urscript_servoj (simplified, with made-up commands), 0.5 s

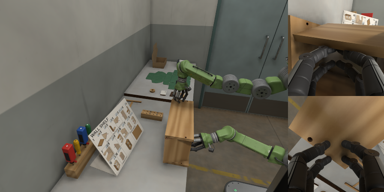R joints 1 55 27 30 58 -145 10, 688 -210 248, 1 0 -100, 69 73 1, 21, tips 18 -18 148, 18 19 148, -18 19 148, -18 -18 148. L joints -30 -35 71 52 -46 -55 -94, 599 87 114, 90 23 -37, 36 10 93, 0, tips 17 8 146, 18 -6 146, -18 -8 146, -18 8 146. Torso joints 676. Base. Camera 644 890 916, 24 -83 -51, -96 -27 -1
right: servoj([0.0202, 0.9680, 0.4634, 0.5185, 1.0060, -2.5228, 0.1712])
right: rq_move(213)
right: set_thumb([0.018, -0.018, 0.148])
right: set_index([0.018, 0.019, 0.148])
right: set_middle([-0.018, 0.019, 0.148])
right: set_ring([-0.018, -0.018, 0.148])
left: servoj([-0.5162, -0.6030, 1.2454, 0.9022, -0.8096, -0.9649, -1.6439])
left: rq_move(255)
left: set_thumb([0.017, 0.008, 0.146])
left: set_index([0.018, -0.006, 0.146])
left: set_middle([-0.018, -0.008, 0.146])
left: set_ring([-0.018, 0.008, 0.146])
set_torso([0.676])
set_base([0.000, 0.000, 0.0000])

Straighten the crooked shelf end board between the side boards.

right: servoj([0.0200, 0.9530, 0.4261, 0.5407, 0.9738, -2.4907, 0.1451])
right: rq_move(225)
right: set_thumb([0.018, -0.016, 0.148])
right: set_index([0.018, 0.014, 0.147])
right: set_middle([-0.018, 0.013, 0.147])
right: set_ring([-0.018, -0.017, 0.148])
left: servoj([-0.4539, -0.6926, 1.2724, 0.9567, -0.8063, -0.8835, -1.7110])
left: rq_move(254)
left: set_thumb([0.018, 0.009, 0.146])
left: set_index([0.018, -0.007, 0.146])
left: set_ring([-0.018, 0.007, 0.145])
set_torso([0.675])
set_base([0.000, 0.000, 0.0001])
